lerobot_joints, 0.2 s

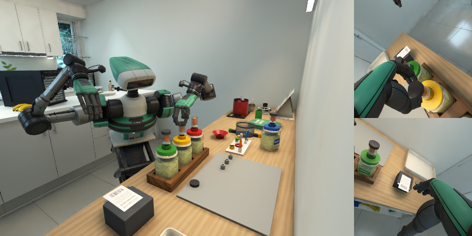R joints 101 64 -32 120 -88 109 -144, 424 -241 319, 1 -1 -100, 96 27 0, 96, tips 15 -12 123, 21 106 124, 4 106 125, -13 107 122, -28 104 102. L joints 132 59 -91 107 124 -72 -23, 478 133 240, 1 0 -100, -30 95 0, 35, tips 15 -23 124, 24 -73 125, 6 -73 125, -10 -41 62, -21 -39 56. Torso joints 146. Base. Camera 1198 -263 491, -86 44 -27, 46 89 -1
{"right_j1.pos": 100.9, "right_j2.pos": 63.7, "right_j3.pos": -32.0, "right_j4.pos": 120.1, "right_j5.pos": -88.5, "right_j6.pos": 109.4, "right_j7.pos": -143.8, "right_grip.pos": 100, "right_thumb_x.pos": 15.0, "right_thumb_y.pos": -12.1, "right_thumb_z.pos": 123.1, "right_index_x.pos": 21.1, "right_index_y.pos": 105.7, "right_index_z.pos": 124.2, "right_middle_x.pos": 4.0, "right_middle_y.pos": 106.3, "right_middle_z.pos": 125.3, "right_ring_x.pos": -12.5, "right_ring_y.pos": 106.7, "right_ring_z.pos": 121.6, "right_little_x.pos": -28.1, "right_little_y.pos": 104.4, "right_little_z.pos": 102.2, "left_j1.pos": 131.8, "left_j2.pos": 59.4, "left_j3.pos": -91.2, "left_j4.pos": 106.6, "left_j5.pos": 123.7, "left_j6.pos": -72.4, "left_j7.pos": -22.9, "left_grip.pos": 36, "left_thumb_x.pos": 15.4, "left_thumb_y.pos": -22.8, "left_thumb_z.pos": 123.8, "left_index_x.pos": 23.8, "left_index_y.pos": -72.6, "left_index_z.pos": 125.1, "left_middle_x.pos": 6.4, "left_middle_y.pos": -73.0, "left_middle_z.pos": 124.9, "left_ring_x.pos": -9.7, "left_ring_y.pos": -40.6, "left_ring_z.pos": 61.6, "left_little_x.pos": -20.7, "left_little_y.pos": -39.4, "left_little_z.pos": 55.6, "t1.pos": 146.1, "forward.pos": 0.0, "left.pos": 0.0, "turn_left.pos": 0.0}

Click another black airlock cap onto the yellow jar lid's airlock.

{"right_j1.pos": 100.8, "right_j2.pos": 63.7, "right_j3.pos": -32.0, "right_j4.pos": 120.1, "right_j5.pos": -88.5, "right_j6.pos": 109.4, "right_j7.pos": -143.8, "right_grip.pos": 100, "right_thumb_x.pos": 14.9, "right_thumb_y.pos": -12.0, "right_thumb_z.pos": 123.1, "right_index_x.pos": 21.1, "right_index_y.pos": 105.6, "right_index_z.pos": 124.3, "right_middle_x.pos": 3.9, "right_middle_y.pos": 106.3, "right_middle_z.pos": 125.3, "right_ring_x.pos": -12.6, "right_ring_y.pos": 106.7, "right_ring_z.pos": 121.6, "right_little_x.pos": -28.2, "right_little_y.pos": 104.3, "right_little_z.pos": 102.2, "left_j1.pos": 131.8, "left_j2.pos": 59.0, "left_j3.pos": -91.1, "left_j4.pos": 106.1, "left_j5.pos": 123.8, "left_j6.pos": -72.4, "left_j7.pos": -22.9, "left_grip.pos": 21, "left_thumb_x.pos": 16.3, "left_thumb_y.pos": -32.7, "left_thumb_z.pos": 121.9, "left_index_x.pos": 23.1, "left_index_y.pos": -67.5, "left_index_z.pos": 124.2, "left_middle_x.pos": 6.2, "left_middle_y.pos": -67.4, "left_middle_z.pos": 123.8, "left_ring_x.pos": -9.7, "left_ring_y.pos": -40.6, "left_ring_z.pos": 58.6, "left_little_x.pos": -20.7, "left_little_y.pos": -39.4, "left_little_z.pos": 53.7, "t1.pos": 146.1, "forward.pos": 0.0, "left.pos": 0.0, "turn_left.pos": 0.0}
